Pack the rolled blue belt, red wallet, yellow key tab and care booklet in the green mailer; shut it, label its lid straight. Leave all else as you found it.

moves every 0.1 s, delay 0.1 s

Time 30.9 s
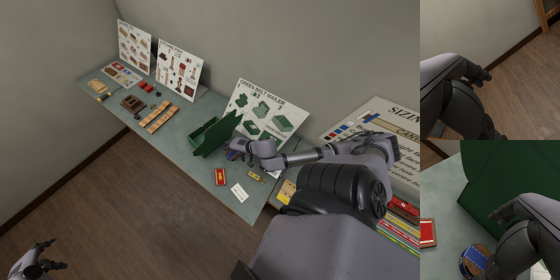C562 R533674321500600500421500561096t515488623i526605624m505606625r484606622l460602603e630601295 L350674216500600500579500439096t515512623i526395624m505394625r484394622l460398603e441640168 E448562

hold
R500498500e500498500 L500498500
R500493500e500493500 L500493500e500493500
R500485500e500485500 L500485500e500485500
R500478500e499470510 L500478500e500479500
R500473500e495454527 L500474500e499477499
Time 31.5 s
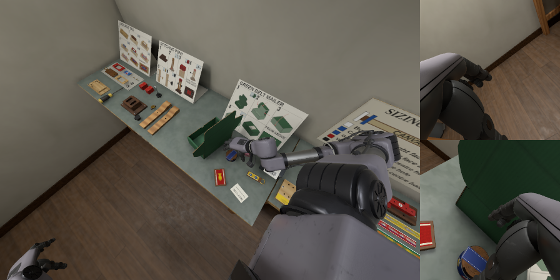C562 R532673322500600500421500561096t515488623i526605624m505606625r484606622l460602603e629601297 L350672217500600500579500439096t515512623i526395624m505394625r484394622l460398603e441640169 E448562

R501472501e494456524 L500473500e499477499
R501473501e497467511 L500473500e499476500
R501476500e499475502 L500475499e499476500
R501476500e500477500 L500477500e500477500
R501476501e500478499 L500477501e500477500
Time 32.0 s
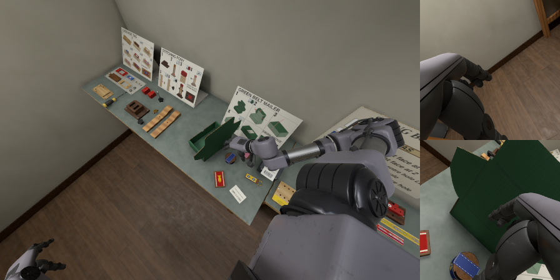C561 R532672321500600500422500562096t515488623i526605624m505606625r484606622l460602603e627594302 L348671218500600500578500438096t515512623i526395624m505394625r484394622l460398603e439640168 E448562

R501477500e501479498 L500478500e500477500
R501477500e500478499 L500477500e500477500
R501478500e502484491 L500479500e500477500
R500483501e506504471 L500483500e501479501
R500492500e504510476 Le501489500
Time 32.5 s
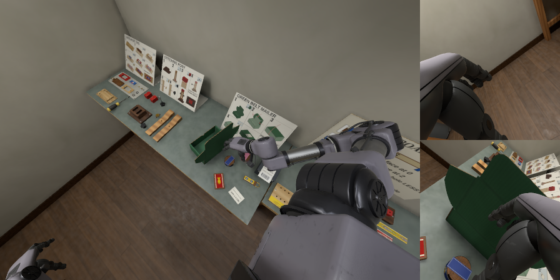C562 R531672321500600500421500562096t515488623i526605624m505606625r484606622l460602603e627595300 L347672218500600500578500438096t515512623i526395624m505394625r484394622l460398603e438639168 E448562

L500498499
hold
hold
hold
hold
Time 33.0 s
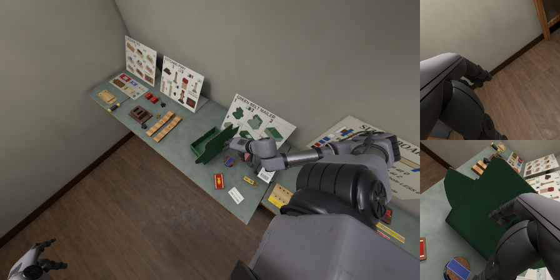C562 R531674321500600500421500561096t515488623i526605624m505606625r484606622l460602603e628601295 L348674216500600500579500439096t515512623i526395624m505394625r484394622l460398603e439640167 E448562

B502504497
B507514490
B514526480
B521538470
B526547464
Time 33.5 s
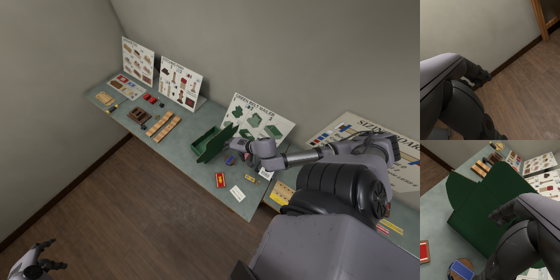C563 R527676317500600500422500562096t515488623i526605624m505606625r484606622l460602603e624603290 L343676215500600500578500437096t515512623i526395624m505394625r484394622l460398603e433642165 E448562

B530553459
B532556458
B532556457
B529552460
B525544466
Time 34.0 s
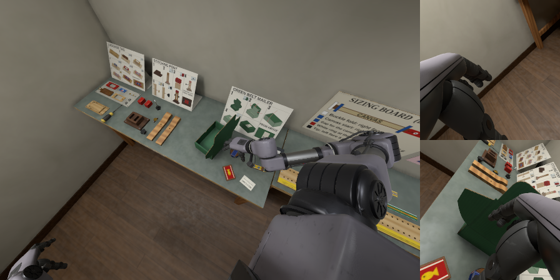C562 R531674321500600500422500563096t515488623i526605624m505606625r484606622l460602603e627601293 L345673220500600500578500437096t515512623i526395624m505394625r484394622l460398603e436639170 E448562

B520536472
B513524481
B506511491
hold
hold
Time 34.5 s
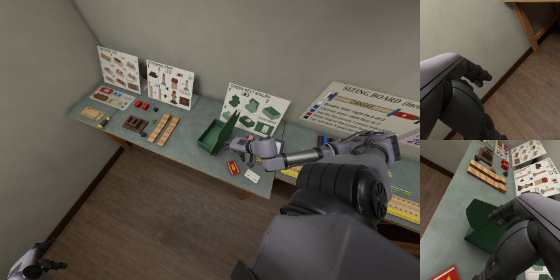C562 R531671323500600500420500560096t515488623i526605624m505606625r484606622l460602603e628598298 L349671216500600500580500439096t515512623i526395624m505394625r484394622l460398603e441636168 E448562

hold
hold
hold
R497500500501504500500t500502501i500498501m500497500r500497500l500498501
R491502497501506500500t500506501i499494501m500494500r501494500l501496502
R484503491500507501500t500509501i499491501m500491500r501491500l501494503
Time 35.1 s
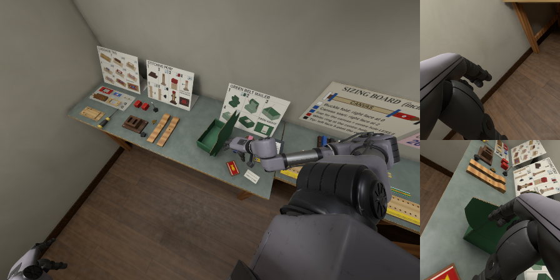C562 R531671324500600501421500562096t515488623i526605625m505606625r484605622l460602603e628603293 L349671216500600500580500439096t515512623i526395624m505394625r484394622l460398603e441637168 E448562

R484502493500506500500t500510501i499490500m500490500r501490500l501494503
R481499495499507500500t500510500i499490500m500489500r501490500l501494503
R467495492495509502500t500511500i499490500m500489500r501489500l502493503
R452490490491510503500t500511500i499490500m500489500r501489500l502492502
R445487491489507504500t500511500i499490500m500489500r501489500l502491501
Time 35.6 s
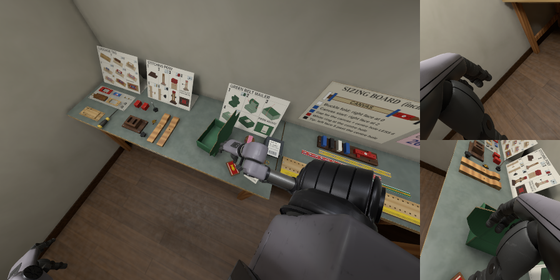C562 R521671320498600498430500572071t515504624i524589626m505590625r485590622l462592608e606637259 L349671216500600500580500440096t515512623i526395624m505394625r484394622l460398603e441637168 E448562

R446488497489506503500t500506500i499495500m500493500r501494500l502492500
R450496509493508501500t500507500i500497500m500499500r500495500l501493500
R454506520498510498500t500498500m500499500r500499500l500499500
R461517530503512496500t500501500i500496500m500496500r500497500l501497500
R471525537508513494500i500499500m500499500l501497500
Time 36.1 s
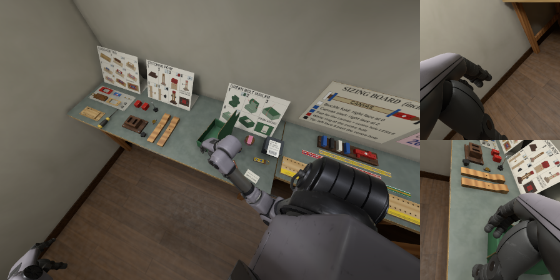C562 R494669320494599485442509581051t515515625i523580626m505581625r486579622l465580609e559651252 L349671216500600500580500440096t515512623i526395624m505394625r484394622l460398603e441637168 E448562

R477530541510516493500t501514498i499493499m500497499
R481530539511519493500t500501500i500499500m500499500
R487530537511524495500t500501500i500499500m500498500
R495530532511529497500
R502527527510532499500
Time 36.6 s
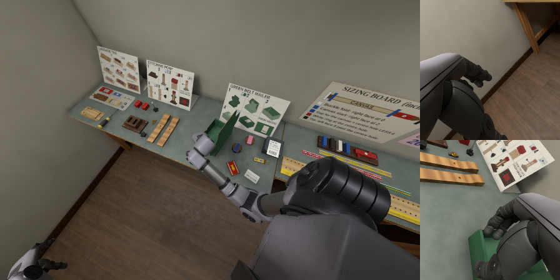C562 R481684342503600501475500597044t515518624i523576625m505577625r487577622l466577609e540650260 L349671216500600500580500440096t515512623i526395624m505394625r484394622l460398603e441637168 E448562

R506524521509532500500
R509521517508531501500
R511518514506529502500
R510513511505524502500
R507509508504517501500
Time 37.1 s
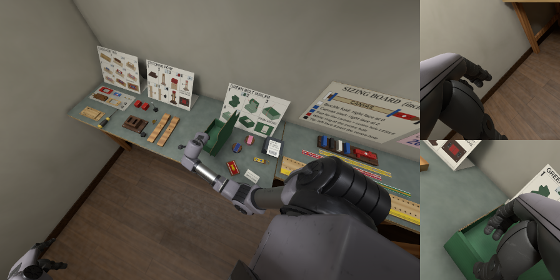C562 R485695351504599511529488595043t515518624i523576625m505576625r487577622l466577609e534649267 L349671216500600500580500440096t515512623i526395624m505394625r484394622l460398603e441637168 E448562

R503505503502508500500
hold
hold
R502512503500500500500t500502500i500497500m500497500r500497500l501497500
R503524505500501500500t500504500i500495500m500495500r500495500l501495500
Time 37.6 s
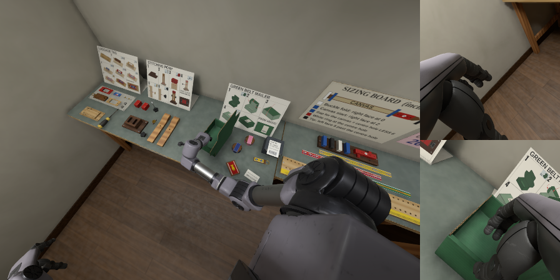C562 R486697353505599513539486591043t515518624i523576625m505576625r487577622l466577609e533648268 L349671216500600500580500439096t515512623i526395624m505394625r484394622l460398603e441637168 E448562

R504531506
R503531505500501500500t500508499i500496499m500499500r500497500
R503528505t499500500i500499500m500499500
R502523504t500501500i500498500
R501513502t500508498i500495499m500496499
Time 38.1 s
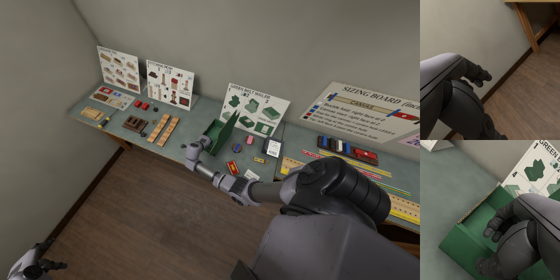C562 R487712356506599513541486590033t515523624i523571625m505572625r487572622l467572609e532647273 L349671216500600500580500440096t515512623i526395624m505394625r484394622l460398603e441637168 E448562

R500505500t500499500i500501500m500499500
hold
Rt500495501m500502501
Rt500500501i500499500m500499500r500498500l500498500
Rt500504500i500496500m500495500r500495500l501495500
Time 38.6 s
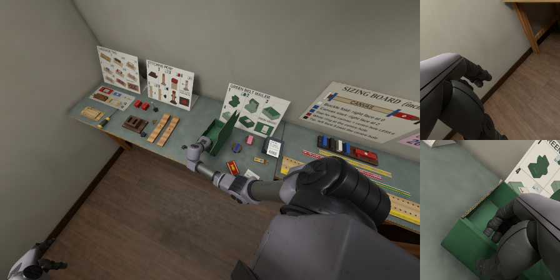C562 R487714356506599513541486590033t515523624i523571625m505571625r487572622l467572609e532647274 L349671216500600500580500439096t515512623i526395624m505394625r484394622l460398603e441637168 E448562

Rt500505500r500495500
Rt500505500i500496500m500495500r500495500l501495500
Rt500504500i500496500m500495500r500495500l501495500
Rt500504500i500496500m500495500r500495500l501495500
Rt500504500i500496500m500495500r500495500l501495500
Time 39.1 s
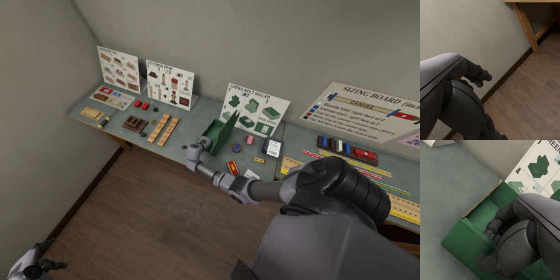C562 R487714356506599513541486590021t515529624i522566625m505564625r488565622l468566609e532647274 L349671216500600500580500439096t515512623i526395624m505394625r484394622l460398603e441637168 E448562

Rt500504500i500496500m500495500r500494500l501495500
Rt500504500i500496500m500495500r500495500l501495500
Rt500504500i500495500m500495500r501494500l501495500
Rt500504500i500495500m500495500r501494500l501495500
Rt500504500i500495500m500499500r501494500l501495500
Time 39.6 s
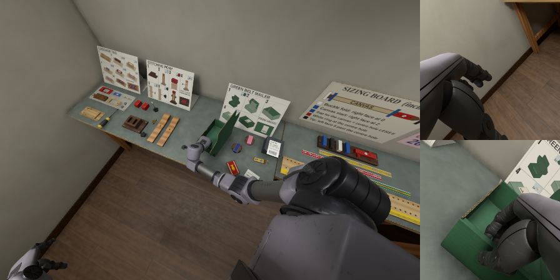C562 R487714356506599513541486590008t515534624i522559625m505556626r488556622l470557609e532647274 L349671216500600500580500439096t515512623i526395624m505394625r484394622l460398603e441637168 E448562

Rt500506498i500498499m500498499r500497500
Rt502517494i499493497m500496498r500497499
Rt503526488i499488494m500493496r500498499
Rt503527488i499487494m500492496
R499500499t503527488i499485494m500491496r500494497l500499500
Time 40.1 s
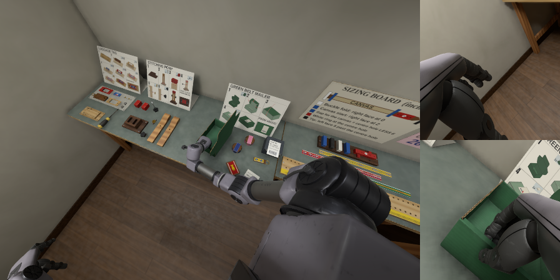C562 R487714356506599513540486590004t515537624i521558625m505555625r489553623l471553609e532647274 L349671216500600500580500439096t515512623i526395624m505394625r484394622l460398603e441637168 E448562

R497499493500497500500t503525489
R495499485500493500500
R501501482500487500500r500495498
R508501483500483500500
R514500486500481500500
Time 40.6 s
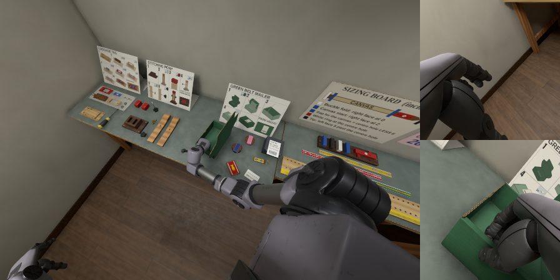C562 R487714350504599513528486595004t516537624i521558625m505555625r489551622l471552609e538650266 L349671215500600500580500439096t515512623i526395624m505394625r484394622l460398603e441637168 E448562

R515500487500480500500
R515500488500480500500
R516500489500480500500
R516500490500480501500
R517500491500480501500
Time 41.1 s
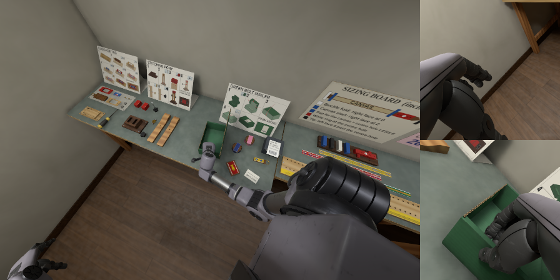C562 R494714344499599514493486599004t516537624i521558625m505554625r489551622l471552609e556652257 L349671216500600500580500439096t515512623i526395624m505394625r484394622l460398603e441636168 E448562

R517500494500481500500
R516500495500480500500
R517500497500480500500
R517500498500480500500
R516500499500480500500
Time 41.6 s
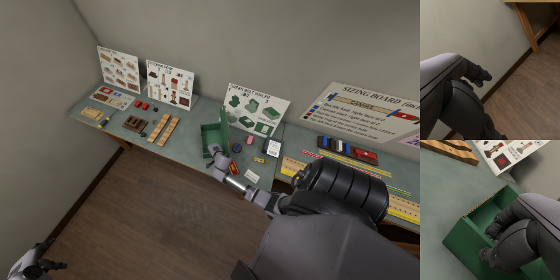C562 R503714341494599513459486590004t516537624i521558625m505554625r489551622l471552609e573650257 L349671216500600500580500439096t515512623i526395624m505394625r484394622l460398603e441636168 E448562

R516500500500480501500
R516500502500480501500t501526488
R517500504500480500500
R515499505500480500500
R514500506500481500500
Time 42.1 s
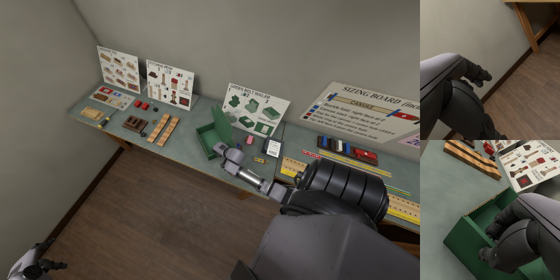C562 R510714341490599510432486572004t516537624i521558625m505554625r489551622l471552609e585647263 L349671216500600500580500439096t515512623i526395624m505394625r484394622l460398603e441637168 E448562

R514500508500480500500
R513500509499480500500
R513500510499480500500
R512500511499480500500
R510500512500480499500
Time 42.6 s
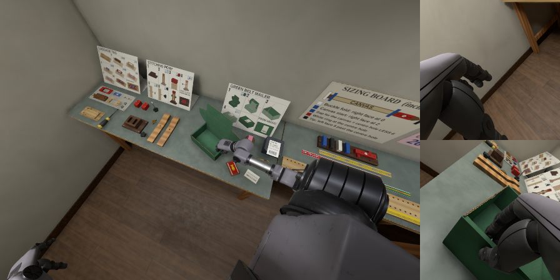C562 R517714345487599506411486544004t516538624i521558625m505554625r489551621l471552609e597640278 L349671216500600500580500439096t515512623i526395624m505394625r484394622l460398603e441637168 E448562

R509500513500480499500
R507500514499479500500
R506500514499480500500t500525489i499484493r500498499
R504500513499483500500
R503500511499486500500
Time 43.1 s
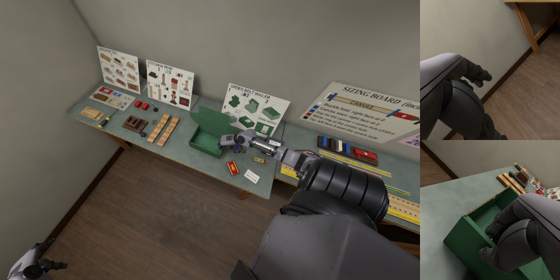C562 R521714352486599501401486507004t516537624i521558625m505554625r489551622l471552609e597632298 L349671216500600500580500439096t515512623i526395624m505394625r484394622l460398603e441637168 E448562

R502499506500492500500
R501499502500497500500
hold
hold
Rt501519493i499488496m500494497
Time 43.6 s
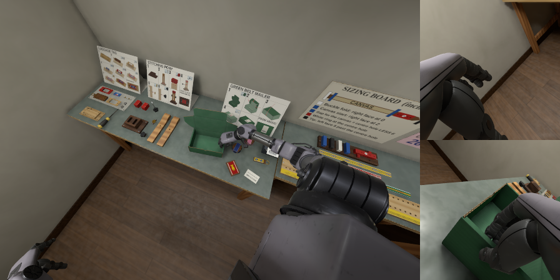C562 R522714354486599500401486497004t515537624i521558625m505555625r489552622l471552609e596632301 L349671216500600500580500439096t515512623i526395624m505394625r484394622l460398603e441637168 E448562

R500499500t500507498i500496499m500498499r500499500
Rt500499500i500501500m500501500r500501500
R500498500l500501500
R500498500i500501500m500501500r500501500l500502500
R500497500t500500499r500501500
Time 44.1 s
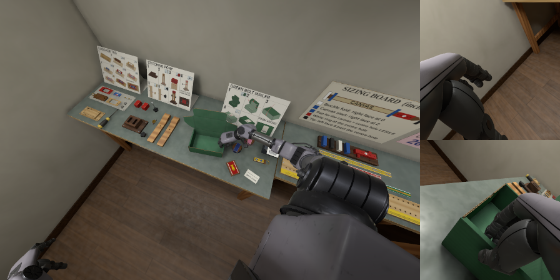C562 R522713354486599500401486498008t516535624i522560625m505556626r489553622l471552609e596631301 L349671216500600500580500439096t515512623i526395624m505394625r484394622l460398603e441637168 E448562

R500491500t500498500i500503500m500503500r500503500l499504500
R500483501t500493500i501507500m500508500r499507499l498507500
R503475501t499489500i501510499m500511499r499509500l498511500
R506471499500499500500t500489501i501511500m500512500r499512500l497515500
R514473489499496499500t500490500i501511500m500511500r499514500
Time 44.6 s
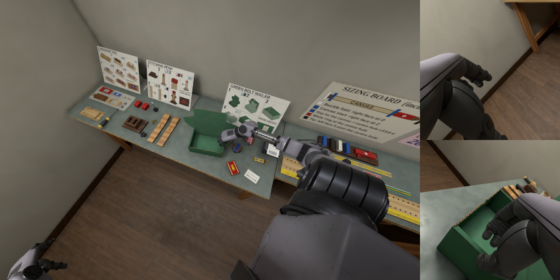C562 R523704354486599500401486497028t515525624i523570625m505567625r488563622l468565609e603624304 L349671216500600500580500439096t515512623i526395624m505394625r484394622l460398603e441637168 E448562

R521479478499492497500t500490500i501511500m500511500r499510500l498511500
R526493466498489495500t500489500i501511500m500511500r499514500l498510500
R526505460498487494500t500489500i501511500m500511500r499513500l497514500
R526510458497487493500t500489500i501511500m500511500r499513500l497513500
R526510460497487494500t500489500i501510500m500511500r499513500l498509499
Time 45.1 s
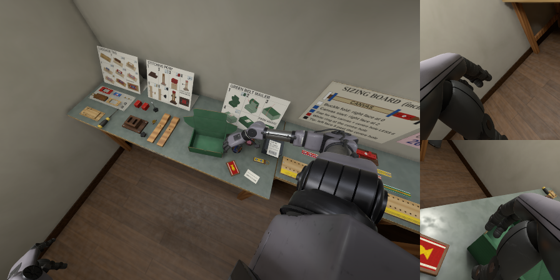C562 R534700340494600496402494481058t515511624i524586625m505583626r486582622l464583610e614612307 L349671216500600500580500439096t515512623i526395624m505394625r484394622l460398603e441637168 E448562

R522508467498489495500t500489500i501510500m500511500r499512500l499506498
R516507475498492496500i501505500l499506498
R509504487499496497500l499503499
R503501496i500499500l500501500
Rl500501500
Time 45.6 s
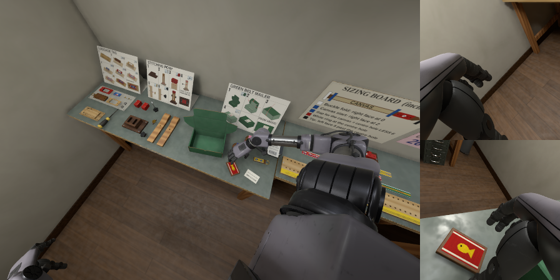C562 R543704327502600494406500467082t515499624i525596625m505595626r485595622l462593608e619608304 L349671216500600500580500439096t515512623i526395624m505394625r484394622l460398603e441636168 E448562

hold
R499501499
R495509494
R491518487
R488528483
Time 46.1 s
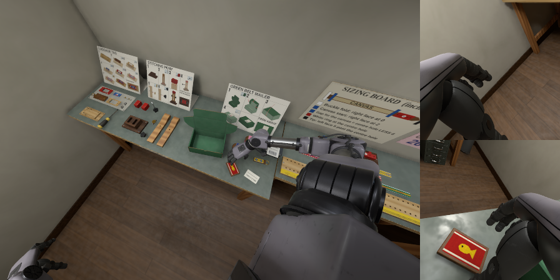C562 R542706325503600493405500467082t515498624i525595625m505596626r485596622l462593608e618611301 L349671216500600500580500439096t515512623i526395624m505394625r484394622l460398603e441637168 E448562

R488534483500499500500
R491536489
R496533495
R500526499
R500519500
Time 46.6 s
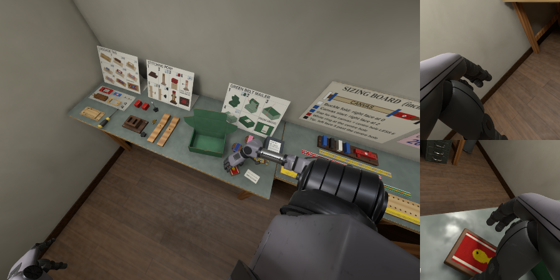C562 R538724319502600493406500466082t515498624i525595625m505596626r485596622l462593608e606632285 L349671216500600500580500439096t515512623i526395624m505394625r484394622l460398603e441637168 E448562

R500510500
hold
hold
R500500500
hold
R500502500
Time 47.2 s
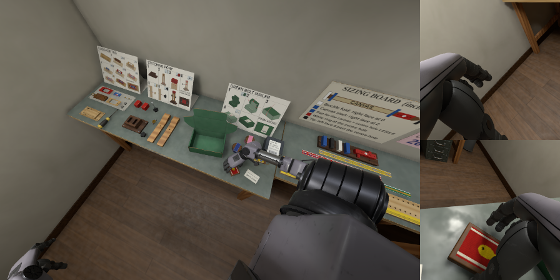C562 R538726319503600493406500466082t515498624i525595625m505596626r485596622l462593608e605634284 L349671216500600500580500439096t515512623i526395624m505394625r484394622l460398603e441637168 E448562

R500504500
R500505500
R500505500
R500504500
R500504500
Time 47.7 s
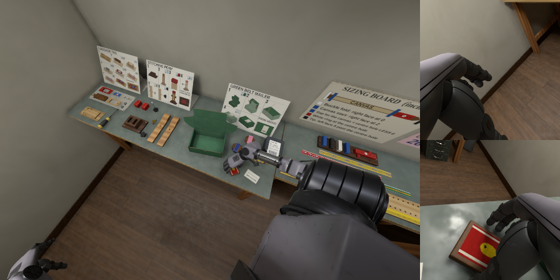C562 R538729319503600493406500467082t515498624i525595625m505596626r485596622l462593608e603635284 L349671216500600500580500439096t515512623i526395624m505394625r484394622l460398603e441637168 E448562

R500505500
R500500500
hold
hold
R500500500
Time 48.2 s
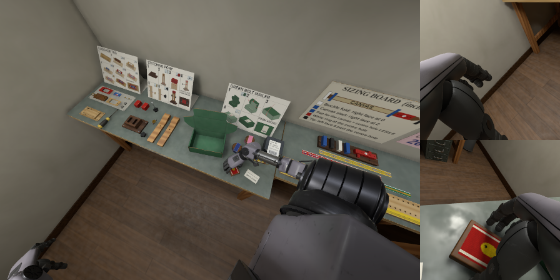C562 R538729319502600493406500467082t515498624i525595625m505596625r485596622l462593608e603635284 L349671216500600500580500439096t515512623i526395624m505394625r484394622l460398603e441637168 E448562

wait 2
Rt500502500i500498500m500498500r500498500l500498501
Rt500506500i499494500m500494500r500495500l501495502
Rt500509500i499491500m500491500r501491500l502492502
Rt500510500i499490500m500489500r501490500l502490501
Rt500510500i500495500m500490500r501490500l501496500
Rt500504500i500495500m500495500r500495500l501497499
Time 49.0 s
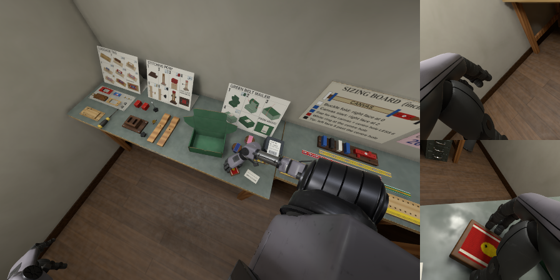C562 R538729319502600493406500467062t515508624i524585625m505585625r486584622l465582610e603635284 L349671216500600500580500439096t515512623i526395624m505394625r484394622l460398603e441637168 E448562

Rt500501500i500499500m500500499r500500499l501498500
Rt500510500i500495500m500499500r500499500
Rt501519499i499492500m500497500
Rt501523497i499489499m500494499r500497500
R500499500
R500493500t501522497i499487499m500492499l500498500
R500486501
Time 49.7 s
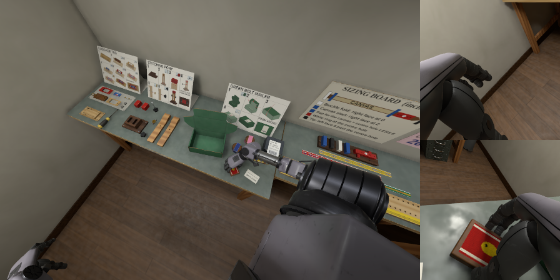C562 R538728319503600493406500467059t515510624i524584625m505584625r486584622l465580610e604634284 L349671216500600500580500439096t515512623i526395624m505394625r484394622l460398603e441637168 E448562

R500478501
R498472500500502500500
R487470498500511500500
R475473497500520500500
R465483495500527501500
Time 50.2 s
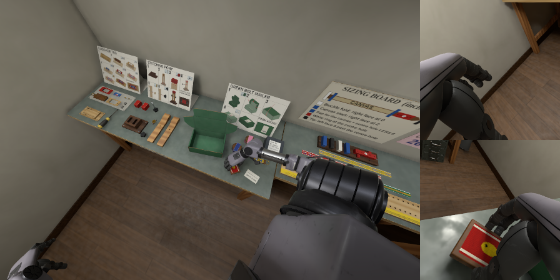C562 R536717319503600494404501473059t515510624i524584625m505584625r486584622l465578610e610629286 L349671216500600500580500439096t515512623i526395624m505394625r484394622l460398603e441637168 E448562

R461490495500531501500
R459494497500532500500
R458494501500532500500
R456492506501533500500
R457490510501532500500
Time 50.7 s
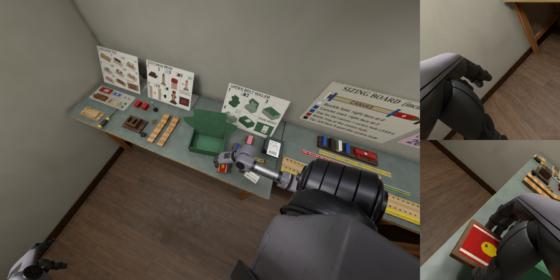C562 R517711318498600492403500525059t515510624i524584625m505584625r486584622l465578610e600640267 L349671216500600500580500439096t515512623i526395624m505394625r484394622l460398603e441637168 E448562

R456486518501532500500
R456484524501532500500
R458483529501532499500
R463485532500532499500
R471488534500532499500
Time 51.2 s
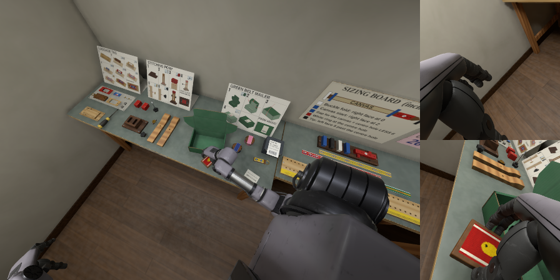C562 R493703329494600495436500577059t515510624i524584625m505584625r486584622l465578610e565651256 L349671215500600500580500440096t515512623i526395624m505394625r484394622l460398603e441637168 E448562

R477490537501532499500
R482492539501532499500
R487494540501531499500
R492495542500532499500
R494496540500531499500
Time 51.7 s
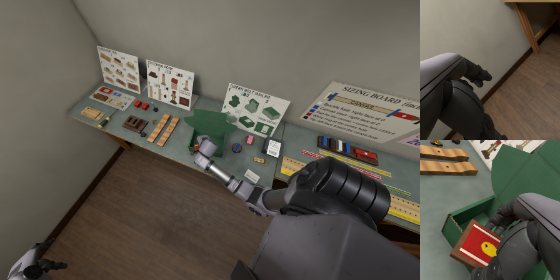C562 R484699347493600499483500599059t515510624i524584625m505584625r486584622l465578610e548651265 L349671216500600500580500440096t515512623i526395624m505394625r484394622l460398603e441637168 E448562

R496496533501525499500
R497498524501518499500
R499499513500510499500
R500500505
hold
